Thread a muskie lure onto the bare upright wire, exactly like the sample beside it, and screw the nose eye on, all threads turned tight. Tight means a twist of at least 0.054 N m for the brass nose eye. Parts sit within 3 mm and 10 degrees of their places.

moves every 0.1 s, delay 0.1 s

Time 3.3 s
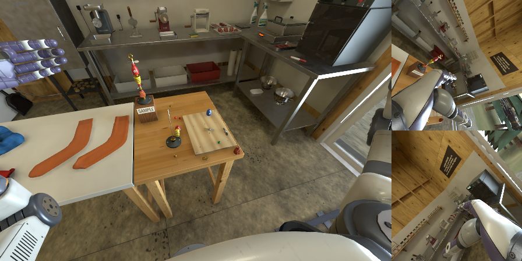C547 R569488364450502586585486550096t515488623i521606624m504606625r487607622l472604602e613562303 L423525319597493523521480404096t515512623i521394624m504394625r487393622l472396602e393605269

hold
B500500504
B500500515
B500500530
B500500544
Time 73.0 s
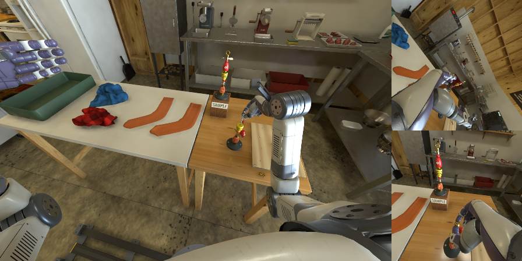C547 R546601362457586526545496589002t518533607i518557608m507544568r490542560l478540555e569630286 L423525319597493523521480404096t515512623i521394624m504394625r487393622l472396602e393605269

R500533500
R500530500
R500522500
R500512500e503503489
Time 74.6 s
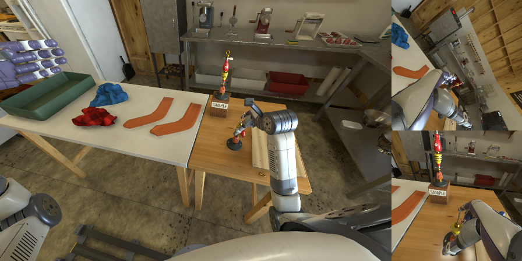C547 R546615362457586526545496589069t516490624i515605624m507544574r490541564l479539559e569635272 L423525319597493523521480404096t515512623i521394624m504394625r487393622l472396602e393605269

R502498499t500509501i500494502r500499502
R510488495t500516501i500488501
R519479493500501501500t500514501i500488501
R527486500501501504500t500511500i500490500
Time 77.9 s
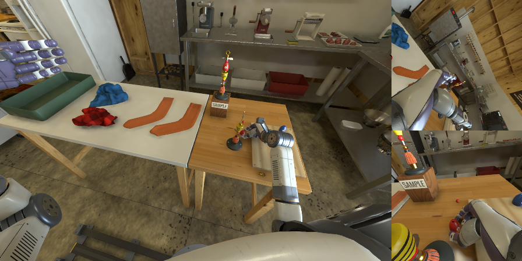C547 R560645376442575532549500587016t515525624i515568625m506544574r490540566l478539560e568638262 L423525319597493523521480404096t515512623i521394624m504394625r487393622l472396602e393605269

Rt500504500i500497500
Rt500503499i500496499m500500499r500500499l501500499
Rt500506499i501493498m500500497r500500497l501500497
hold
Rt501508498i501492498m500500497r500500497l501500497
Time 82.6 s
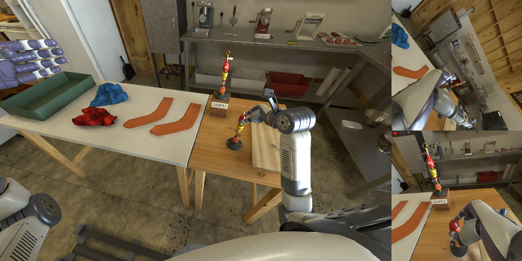C547 R547606361442575532549501587013t515526624i515565625m507544564r490542558l478541552e576634272 L423525319597493523521480404096t515512623i521394624m504394625r487393622l472396602e393605269

hold
hold
Rt500507498i501496499r500501499
Rt500497501i500507502m500500502r500501500
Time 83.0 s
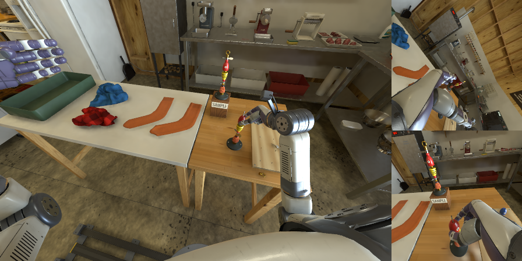C547 R548607361442575533550500587013t515526624i515565625m507544564r490542558l478541552e575634271 L423525319597493523521480404096t515512623i521394624m504394625r487393622l472396602e393605269

Rt499483502i499520502r500500502l500500501
R500500500t499469500i499534499m500499507r500499504l500500503
Rt500467498i500529498m499500506r501497505l500499503
Ri501517497m499500506r500499506l501498505
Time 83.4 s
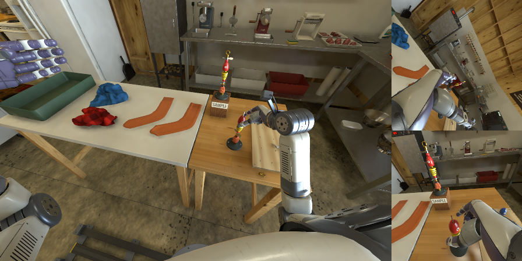C547 R547607361442575533550500587040t514510626i514586627m507544567r490542560l478541553e575634271 L423525319597493523521480404096t515512623i521394624m504394625r487393622l472396602e393605269

Rt501490498i501508498m500500504
Rr500500502l501499503
Rr500500501l500500502
R502498499t500505501i500493501
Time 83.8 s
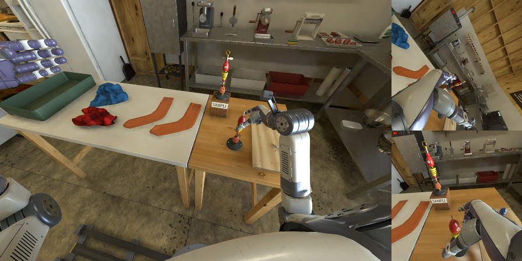C547 R547607361442575533550500587071t515488623i515605624m506543574r490540565l479539559e575634271 L423525319597493523521480404096t515512623i521394624m504394625r487393622l472396602e393605269

R509488495t500511501i500488501
R517479493500499499500t500514501i500487500
R520485499500493493500t500512497i500488492
R519499510499486487500t500510491i501486483
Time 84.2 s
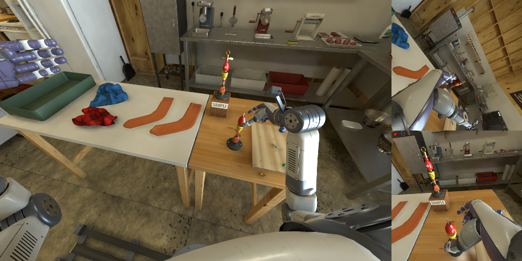C547 R552601359443576532548500587051t515501624i515591625m506543574r490540566l478539560e578632273 L423525319597493523521480404096t515512623i521394624m504394625r487393622l472396602e393605269

R517514523499479482500t500512483i501489484
R515524531500476479500t500509486i501491491
R514530537500475477500t501511491i501490498
R512533539500475477500t501511497i501489500
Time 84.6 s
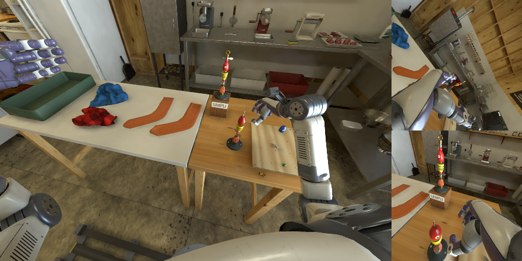C547 R559608368458589516519492598029t516515608i516575608m506543574r490540566l478539560e590625277 L423525319597493523521480404096t515512623i521394624m504394625r487393622l472396602e393605269

R510535541500476478500t501510499i500495500
R509537542501477479500t500504500
R507537542501479481500t500499499i501498499m500500499r500500499l500500499
R505537542501480482500t500498500i500498500m499500500r500500501l501500500
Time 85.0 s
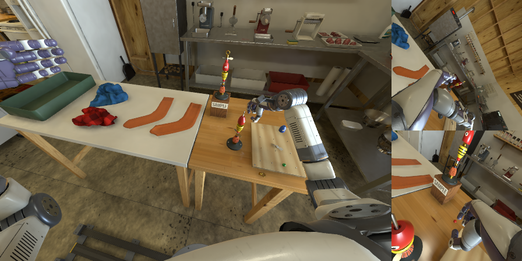C547 R564623385483598505483492598015t517525607i517568608m506543574r490540566l478539560e596616287 L423525319597493523521480404096t515512623i521394624m504394625r487393622l472396602e393605269

R504537541501482483500t500502500i500498500
R503537537501484484500t501504500m500500501
R502536526501488489500t500502500r500500499
R500531515501494494500t500502499i500497499m500500499l500500499
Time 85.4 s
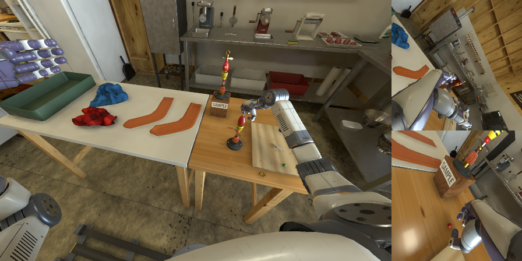C547 R567638400505600503458499591012t517527607i517566608m506543574r490540567l479539560e592610299 L423525319597493523521480404096t515512623i521394624m504394625r487393622l472396602e393605269

R500520506501498498500t500502500i500499500m500501500l499500500
Rt500502499i500498499
Rt501501500i500501500m500500501r500500501l500500501
hold
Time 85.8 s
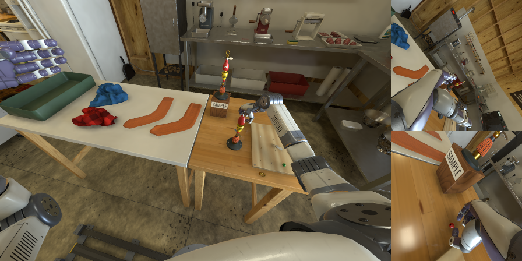C547 R568645403508600504455500589010t517529606i518564607m506544574r490540566l478539559e589610301 L423525319597493523521480404096t515512623i521394624m504394625r487393622l472396602e393605269

Rt500500501l501500500
R500505500
R501513500
R501517500
R500514501
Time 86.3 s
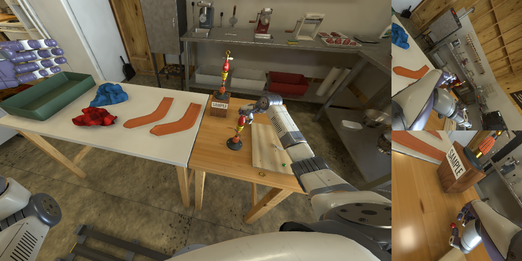C547 R568647403508600504455500589010t517529607i518565607m506543574r490540566l479539560e589610300 L423525319597493523521480404096t515512623i521394624m504394625r487393622l472396602e393605269

R500509500
R500505500
hold
R500501500
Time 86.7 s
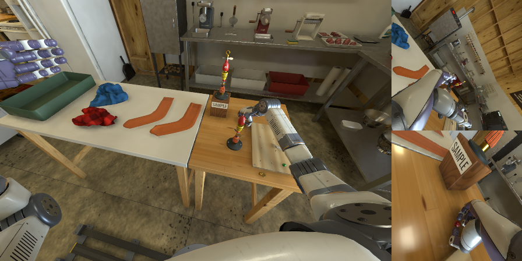C547 R568651403508600504455499589010t517529607i518565607m506543574r490540566l479539560e588611300 L423525319597493523521480404096t515512623i521394624m504394625r487393622l472396602e393605269

Rt500505500i500496501
hold
Ri500495501
Ri500495500
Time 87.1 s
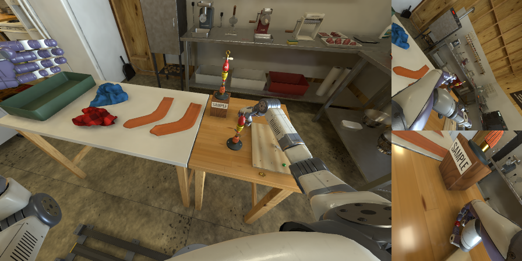C547 R568651403508600505455499589004t517533607i518562608m506543574r490540566l479539560e588611300 L423525319597493523521480404096t515512623i521394624m504394625r487393622l472396602e393605269

Ri501495500
Rt500498499i500499499r500500499
Rt500500498i500499499m500500498r500500497l500500498
Rt501501498m500500497l500500497
